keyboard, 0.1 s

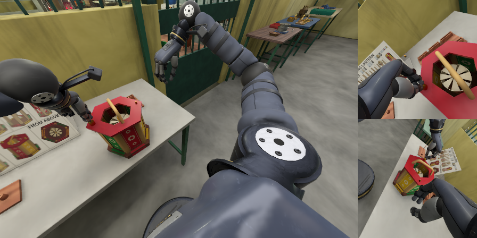R -46 265 456, 0 100 0, -85 0 -52, 14, tips 15 32 124, 24 61 126, 7 61 125, -10 40 66, -21 40 59. L -317 308 276, 0 100 0, 65 0 -76, 0, tips 15 -43 124, 23 -52 125, 7 -51 125, -10 -41 60, -22 -41 55. Base. Camera 536, 0 75 66, 100 0 0

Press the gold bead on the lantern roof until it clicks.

R> x1 L> z4 thumb 0 7 0 index 0 -7 0 middle 0 -7 0 ring 0 1 1
